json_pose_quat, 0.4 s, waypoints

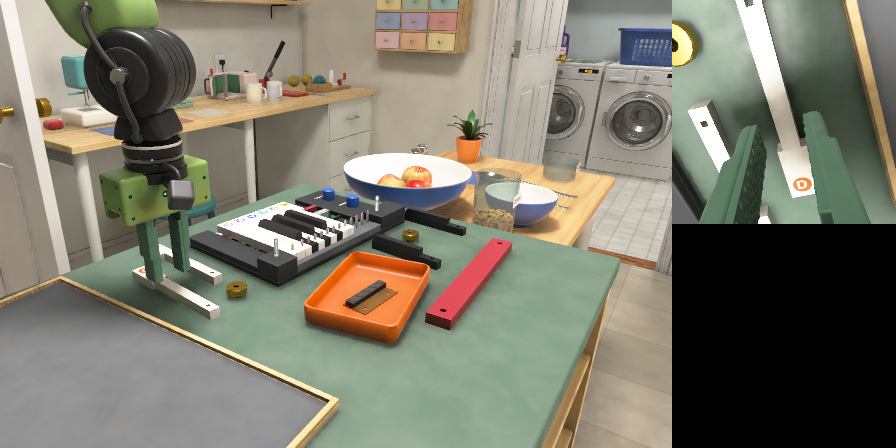R 669 -18 864, 0 0 -100, -58 -81 0, 27. Camera 910 -559 1158, -6 93 -37, 100 7 1
{"arm": {"position": [0.669, -0.018, 0.864], "rotation": [0.001, -0.952, 0.307, 0.002], "gripper": 0.027}}

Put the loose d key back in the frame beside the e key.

{"arm": {"position": [0.669, -0.018, 0.840], "rotation": [0.000, -0.951, 0.309, 0.002], "gripper": 0.023}}
